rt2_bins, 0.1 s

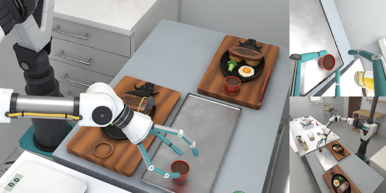R 716 -336 934, 75 15 -64, 48 -79 39, 74, tips 0 -43 199, 37 21 199, -38 22 200. Base. Camera 857 -993 1763, -27 69 -67, 93 36 0

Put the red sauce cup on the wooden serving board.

0 128 128 125 128 128 128 148 128 128 128 128 128 128 128 128 128 128 128 128
